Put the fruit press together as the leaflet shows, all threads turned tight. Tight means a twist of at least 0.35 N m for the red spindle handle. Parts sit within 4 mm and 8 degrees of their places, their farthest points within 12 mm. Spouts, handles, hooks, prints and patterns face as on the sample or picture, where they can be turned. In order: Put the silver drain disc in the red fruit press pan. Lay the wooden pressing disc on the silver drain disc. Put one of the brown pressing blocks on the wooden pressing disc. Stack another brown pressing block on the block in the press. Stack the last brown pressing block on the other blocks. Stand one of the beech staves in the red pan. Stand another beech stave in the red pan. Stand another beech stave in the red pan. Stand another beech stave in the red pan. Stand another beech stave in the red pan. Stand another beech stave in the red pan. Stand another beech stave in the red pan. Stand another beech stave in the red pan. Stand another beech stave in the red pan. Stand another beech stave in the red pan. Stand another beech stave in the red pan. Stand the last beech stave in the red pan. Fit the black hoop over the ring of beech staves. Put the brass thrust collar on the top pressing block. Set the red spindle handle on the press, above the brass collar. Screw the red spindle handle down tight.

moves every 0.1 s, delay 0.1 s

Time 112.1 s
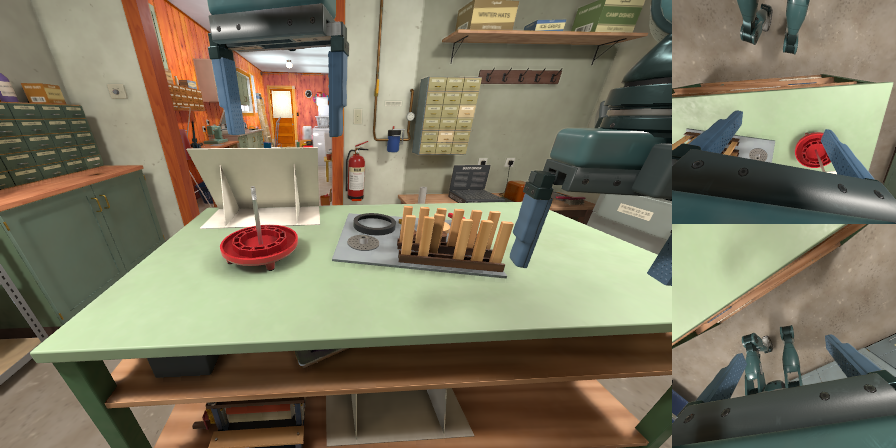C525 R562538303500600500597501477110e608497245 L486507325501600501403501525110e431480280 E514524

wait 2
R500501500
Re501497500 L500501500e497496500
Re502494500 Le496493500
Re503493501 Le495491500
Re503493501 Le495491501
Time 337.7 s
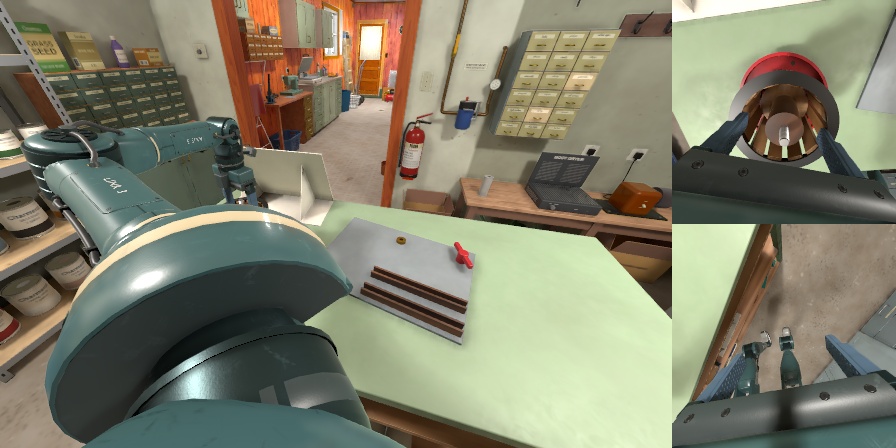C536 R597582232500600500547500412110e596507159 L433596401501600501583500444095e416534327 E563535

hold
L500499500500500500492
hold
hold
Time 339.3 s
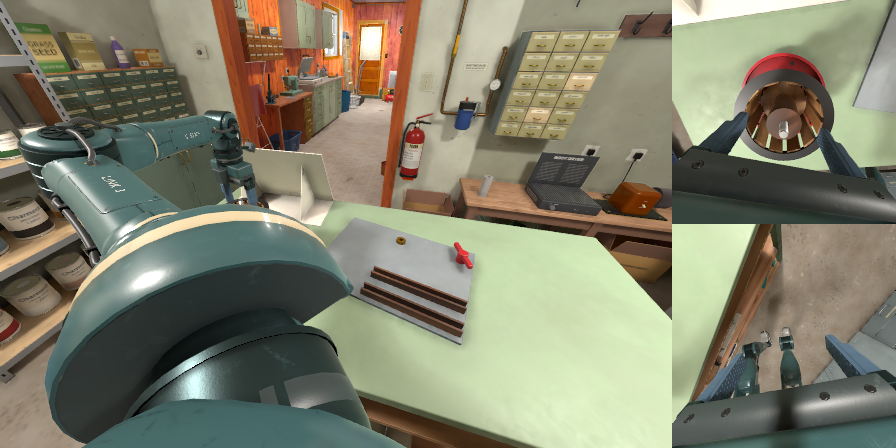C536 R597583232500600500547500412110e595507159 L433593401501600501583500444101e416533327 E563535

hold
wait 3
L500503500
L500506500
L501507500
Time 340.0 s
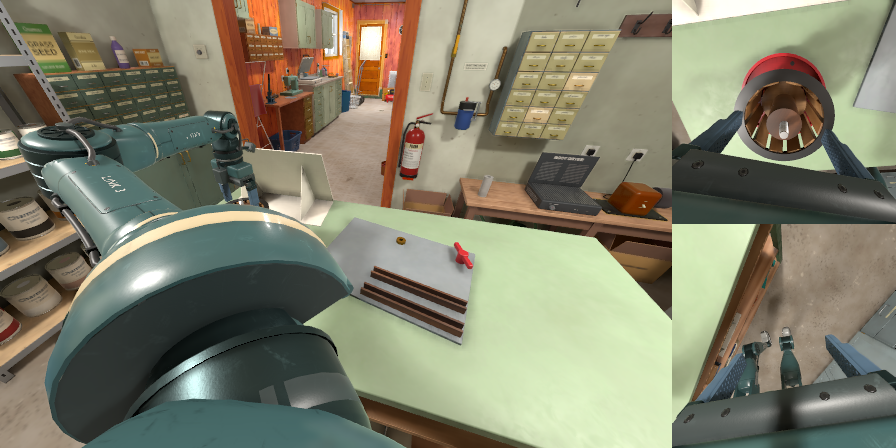C536 R597583232500600500547500412110e595507159 L433593401501600501583500444110e416533327 E563535

L501507500
L500507500
L500506500
L499508500
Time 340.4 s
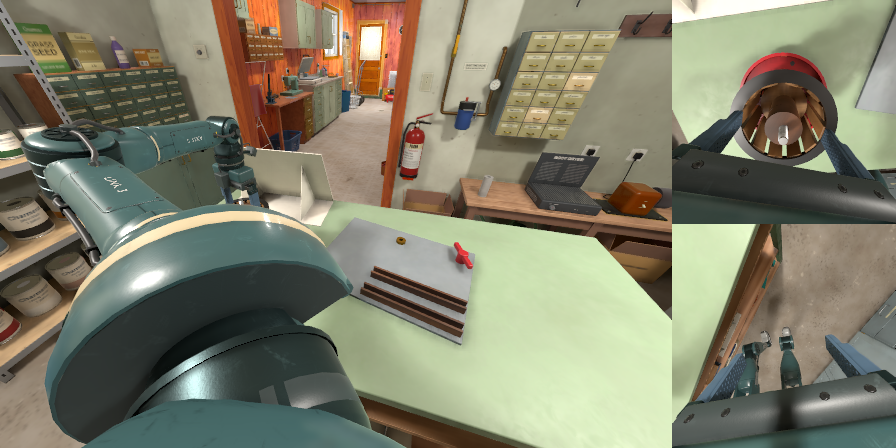C536 R597583232500600500547500412110e595507160 L433596401501600501583500444110e416534328 E563535

L499509500
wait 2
L499505500
L499500500
L499494500
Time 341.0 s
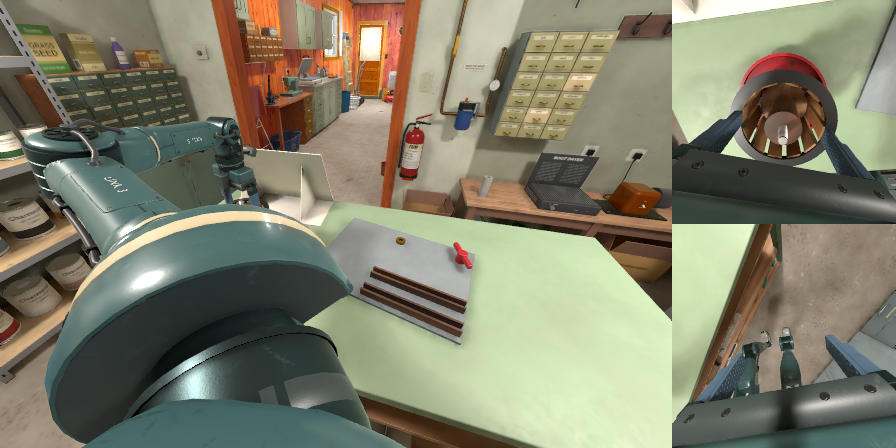C536 R597583233500600500547501412110e595507160 L433596401501600501583500444110e416534328 E563535

L500488500
L500490500
hold
hold
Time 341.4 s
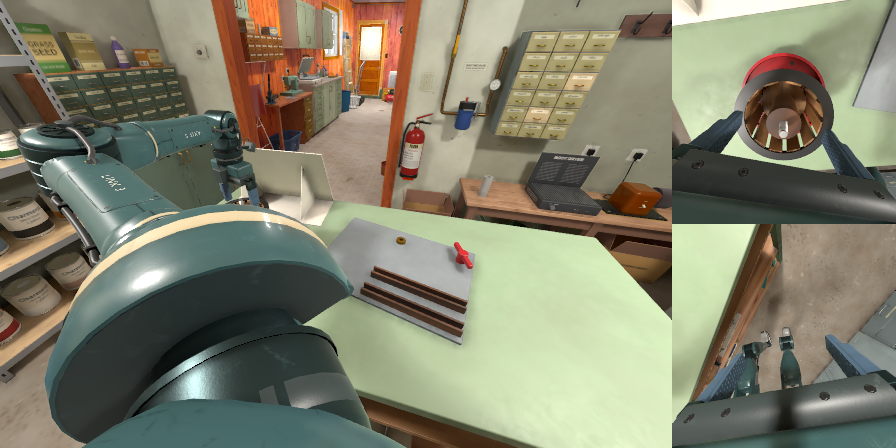C536 R597583232500600500547500412110e595507160 L433592401501600501583500444110e416532327 E563535

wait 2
L500499500
L500497500
L500497500
L500498500
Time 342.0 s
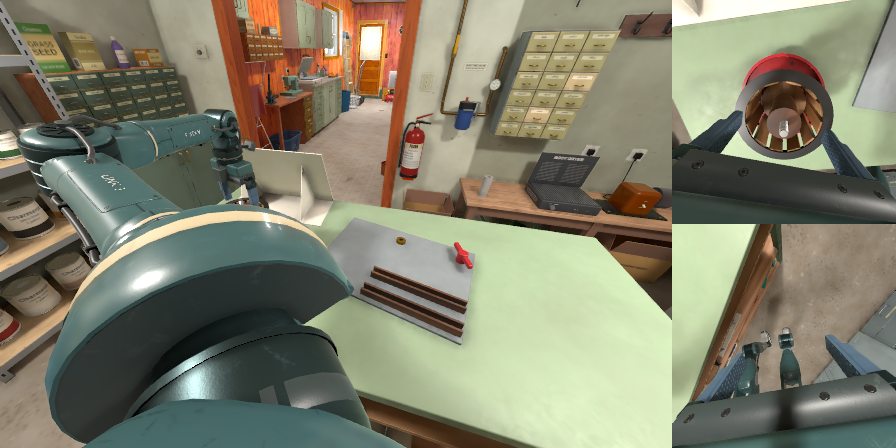C536 R597583232500600500547500412110e595507159 L433592401501600501583500444110e416532327 E563535

L500499500
hold
hold
B502499495
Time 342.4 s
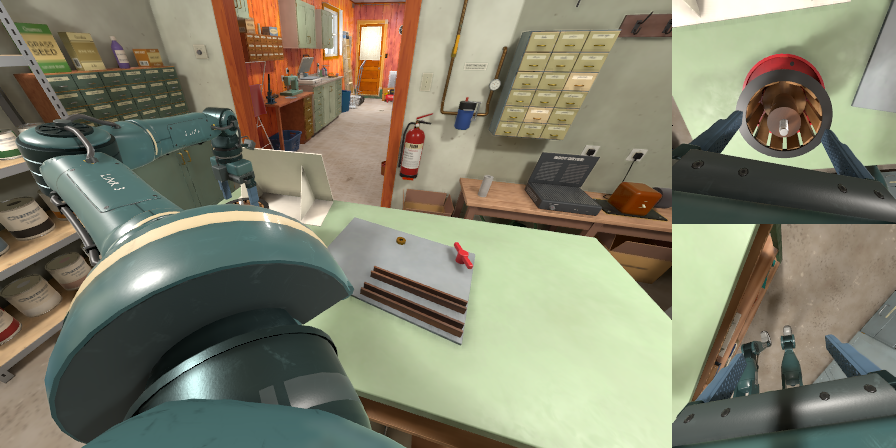C536 R597583232500600500547500412110e595507159 L433591401501600501583500444110e416532327 E563535

B508497481
B515493463
B519491451
B520491451
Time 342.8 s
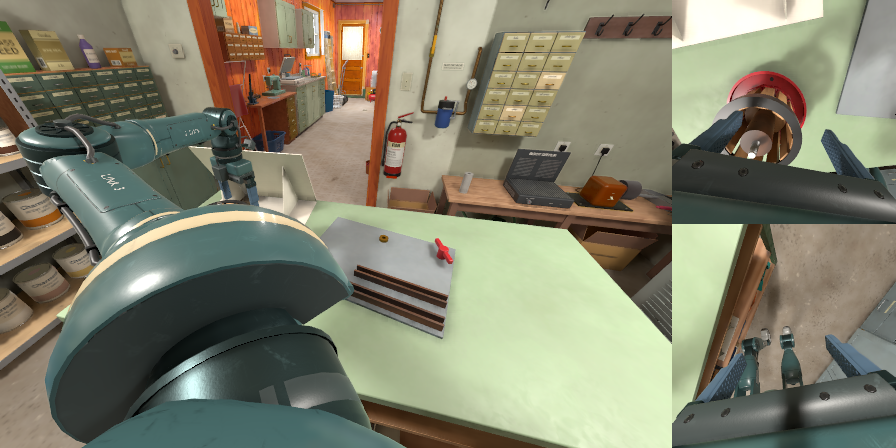C536 R598582232500600500547500412110e596507161 L433591401501600501583499444110e413532325 E563535

B516493461
L498500500 B508496479
hold
hold
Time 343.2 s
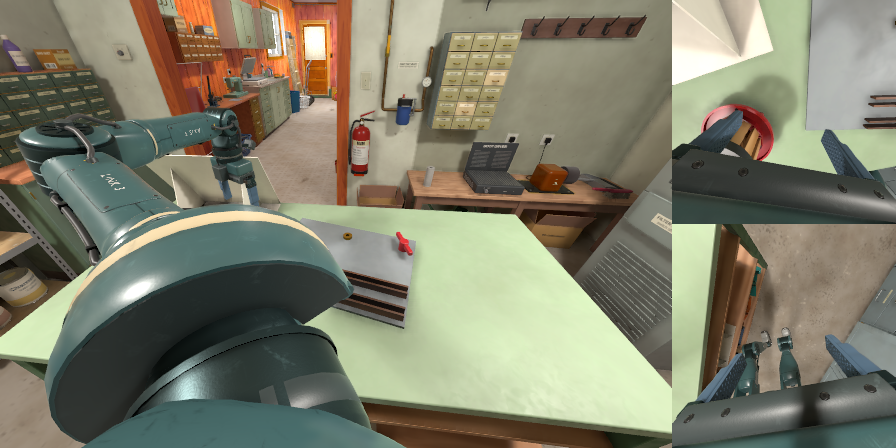C536 R597583232500600500547501412110e595507159 L433591401501600501583500444110e415532327 E563535

hold
hold
hold
hold
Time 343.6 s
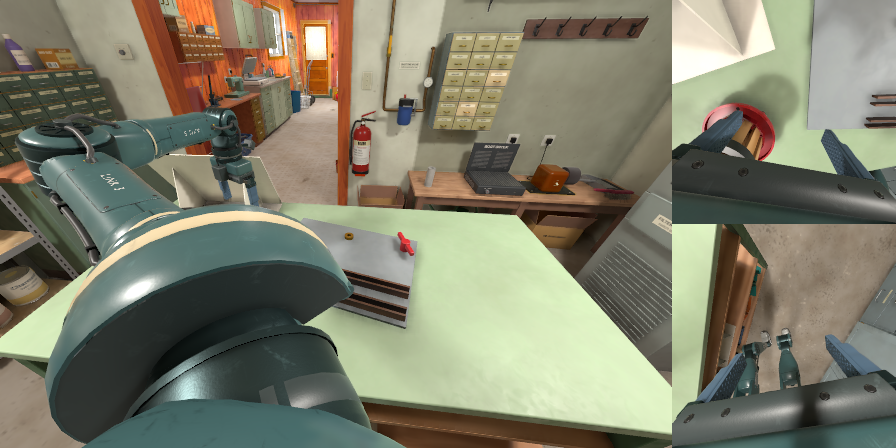C536 R597583232500600500547500412110e595507159 L433591401501600501583500444110e416532327 E563535

hold
L508503502500500500460
L518506504500500500460
L531512506500500500460
L542516509500500500460
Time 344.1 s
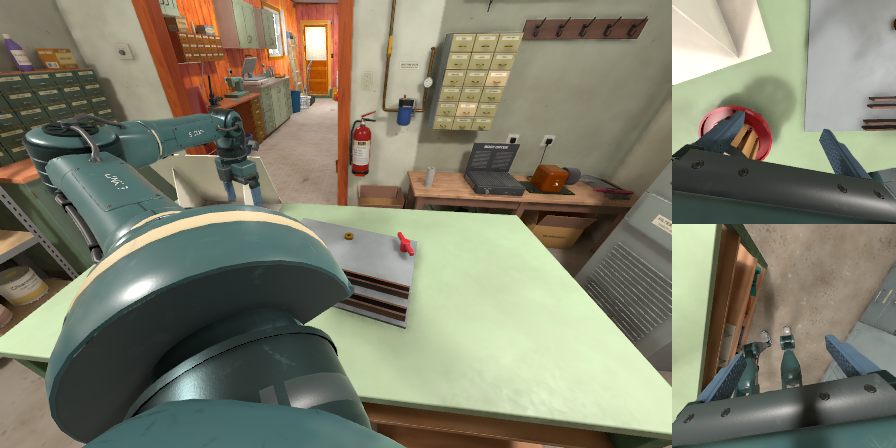C536 R597583232500600500547500412110e596507159 L437592402501600501583500444100e417532329 E563535

L550519511500500500460
L554520512500500500463
L554520511e525514525
L553520511e528515525
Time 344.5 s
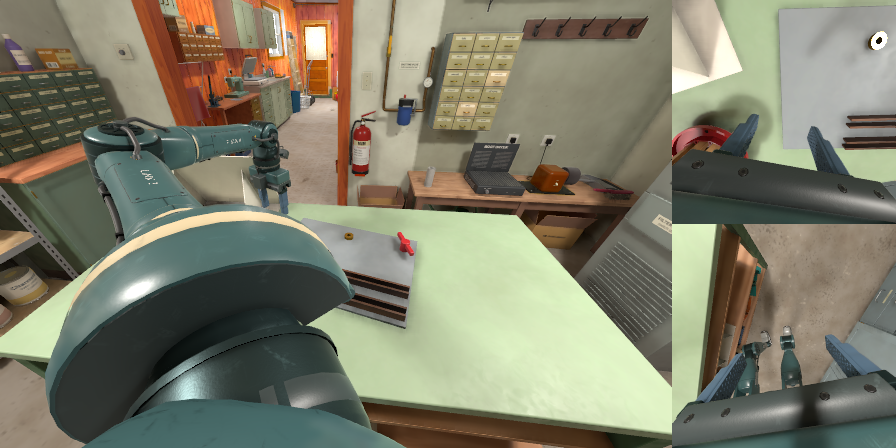C536 R597583232500600500547500412110e596507159 L458600406501600500583499444064e426535339 E563535

L554520511e531515524
L554520511
L554520512
L553520512
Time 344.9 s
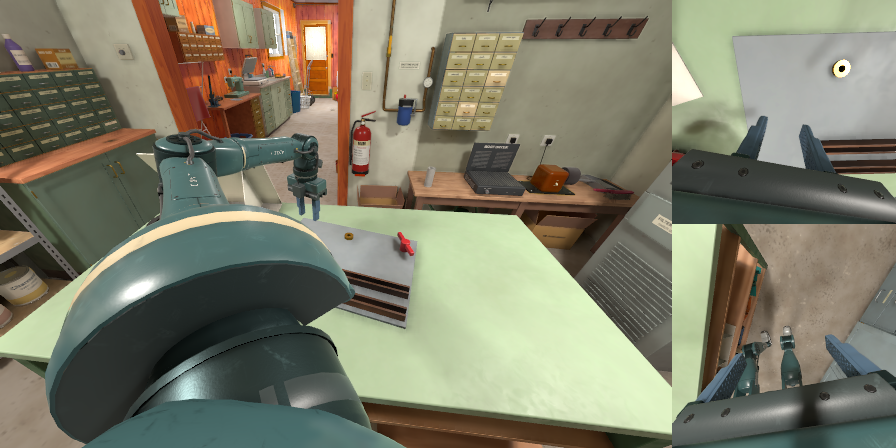C536 R597583232500600500547500412110e596507159 L482609411501600500583499444045e440542350 E563535

L551520511501500500500
L548521509
L535522507
L522522505
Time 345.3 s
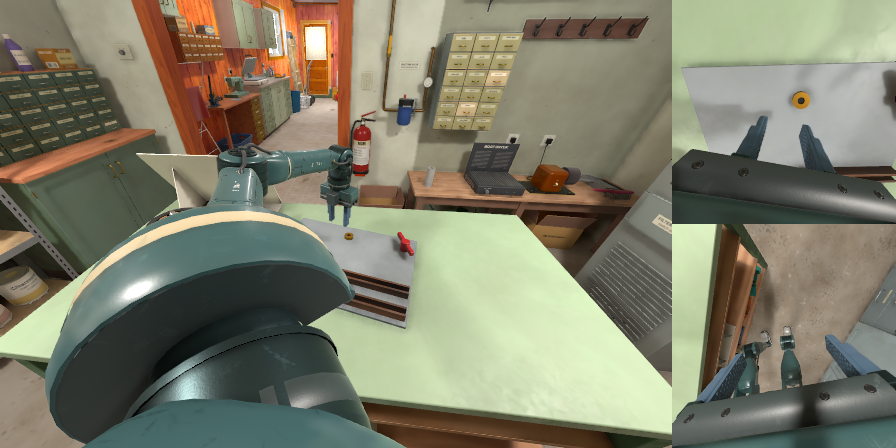C536 R597583232500600500547500412110e595507159 L505619416501600500583499444045e459551357 E563535

L510518503
L503512501
L500505500
hold
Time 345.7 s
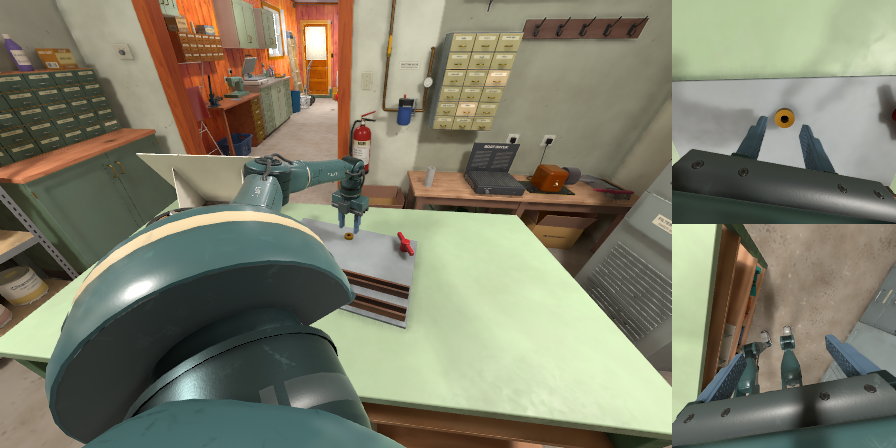C536 R597583232500600500547500412110e595507159 L511626417501600500583499444045e466555358 E563535

hold
hold
hold
L500502500500500500495
L500505500
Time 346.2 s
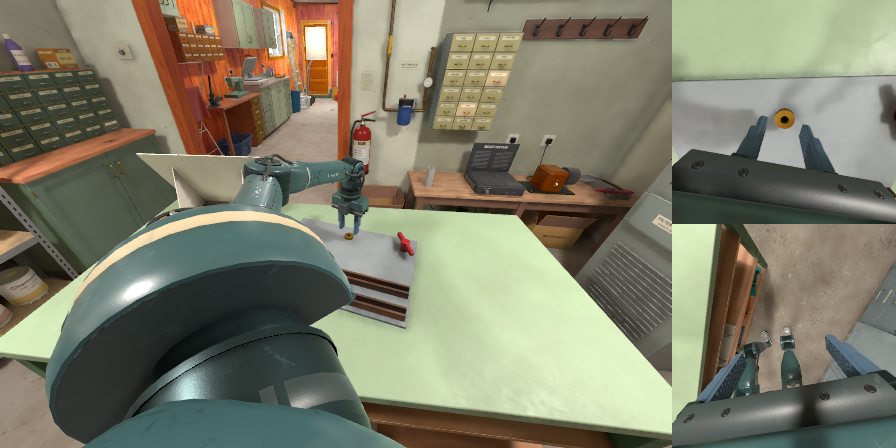C536 R597583232500600500547500412110e596507159 L511627417501600501583499444045e466555358 E563535

L500508500
L500510500
L500511499
L500511499
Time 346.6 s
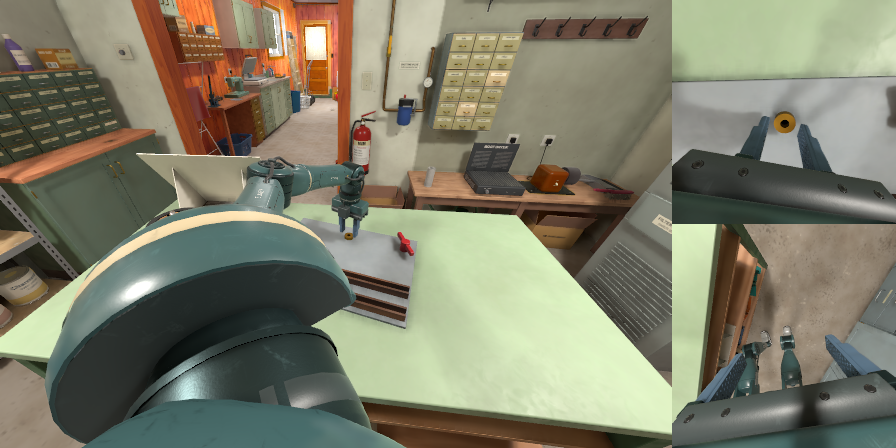C536 R597583232500600500547500412110e596507159 L511631417501600501583499444040e467556358 E563535

L501508500
L501505500
hold
hold
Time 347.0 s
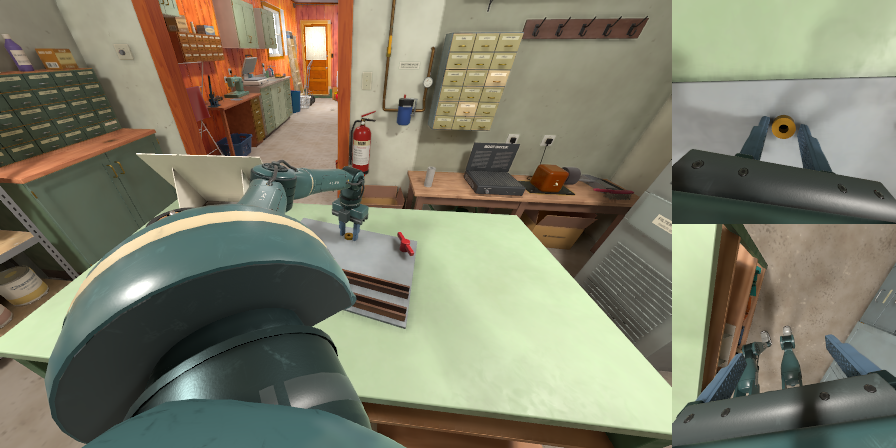C536 R597583232500600500547500412110e595507159 L511634417501600500583499444040e468558358 E563535

L499500501500500500477
hold
hold
hold
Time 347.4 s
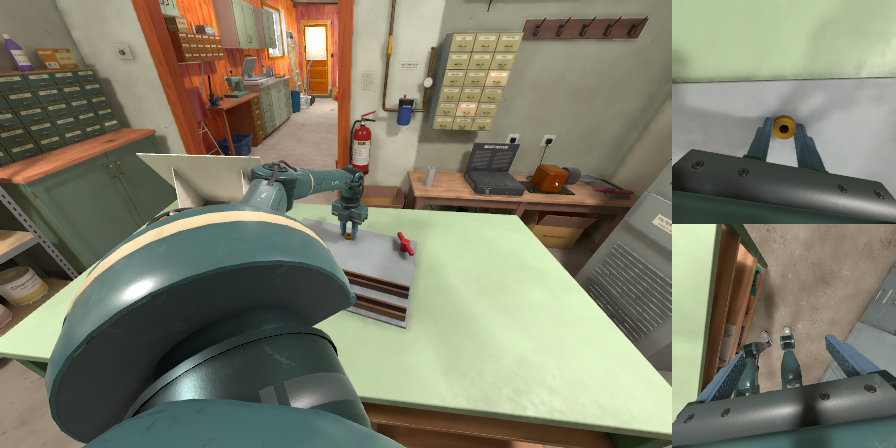C536 R597583232500600500547500412110e595507159 L511634417501600500583499444030e468558358 E563535

hold
hold
L501494500
L499486499
L492477497
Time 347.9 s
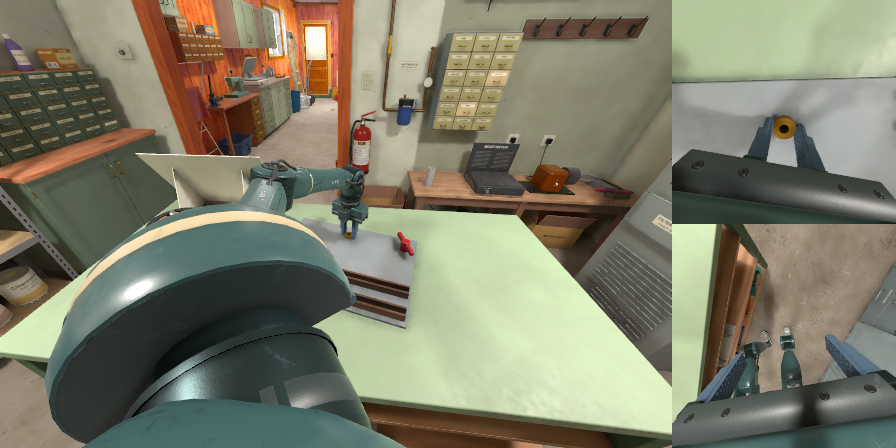C536 R597583232500600500547500412110e595507159 L511632417501600501583499444029e468557358 E563535

L484472495
L469473491
L457476488
L449478485
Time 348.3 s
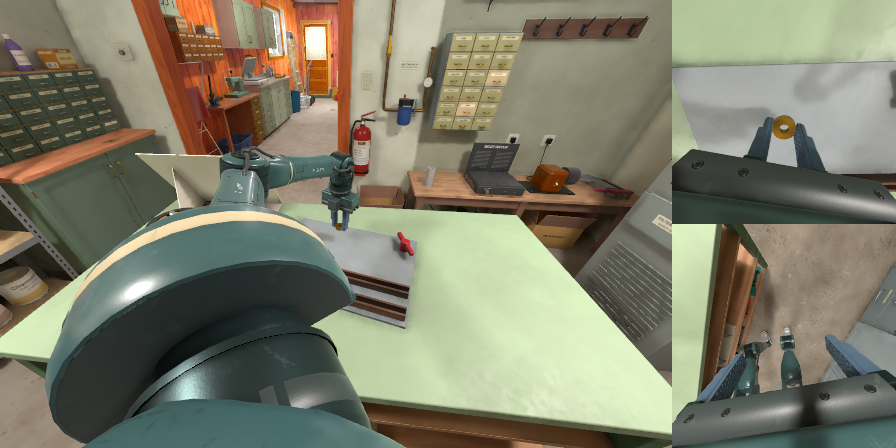C536 R597583232500600500547500412110e595507159 L501621414501600501583500444029e457551357 E563535

L446480484
L445480484e457479477
L445480484
L445481484
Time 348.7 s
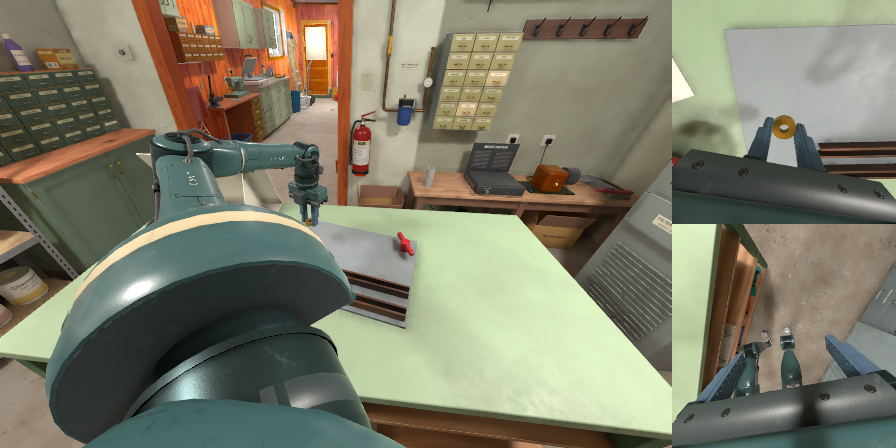C536 R597583232500600500547500412110e596507159 L477611407501600501583500444029e437541348 E563535

L444480484
L446480484e471485469
L445480484e474490470
L445480485
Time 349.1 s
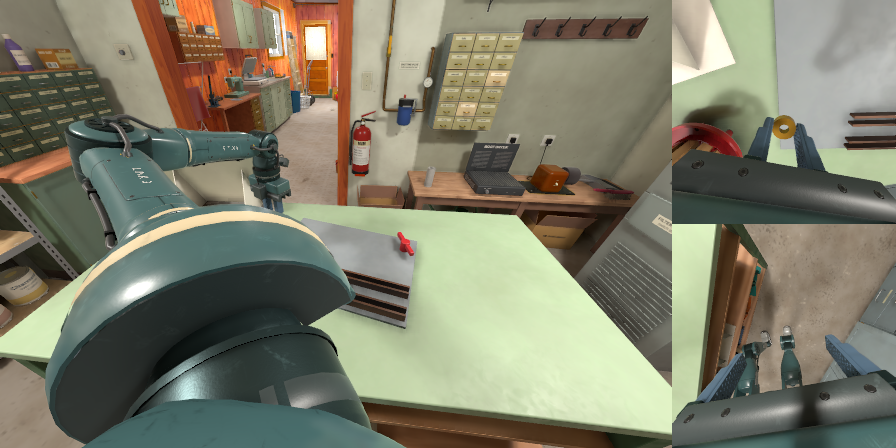C536 R597583232500600500547500412110e595507159 L452603400501600501583500444029e422533334 E563535

L444480485
L445480484
L445481484e486494475
L446481485e488498476
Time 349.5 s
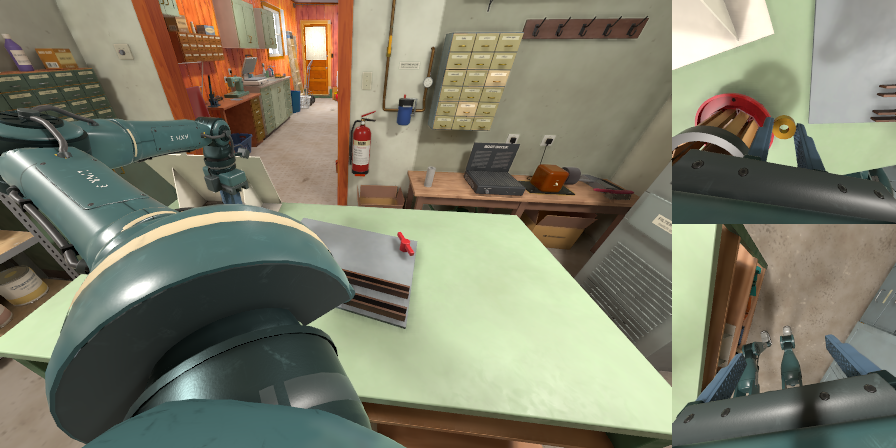C536 R597583232500600500547500412110e595507159 L427594393501600501583500444029e413528321 E563535

L445480484e490498479
L445480484
L447482485
L457487488
